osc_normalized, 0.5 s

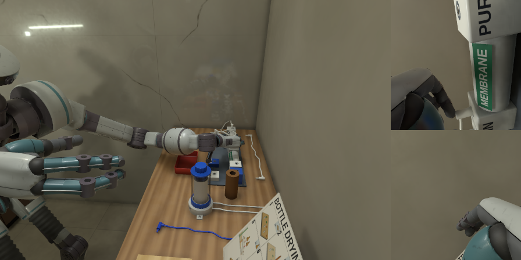R 683 -143 511, 32 93 -20, 95 -32 1, 119, tips 21 -14 152, 30 130 154, 6 130 155. L 759 723 107, -19 91 -37, -97 -23 -9, 11, tips 24 -37 133, 26 -82 136, 9 -54 93. Base. Camera 984 -397 724, -33 84 -44, 93 37 -1

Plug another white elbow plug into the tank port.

[0.000, 0.000, 0.000, 0.000, 0.000, 0.000, -1.00, 0.000, 0.000, 0.000, 0.000, 0.000, 0.000, 0.000, 0.000, 0.000, -0.101, -0.412, 0.509, -0.356, -0.021, -0.313, 0.79, -0.001, 0.006, 0.000, 0.001, -0.018, -0.001, 0.000, 0.000, 0.000, 0.000, 0.000, 0.000]
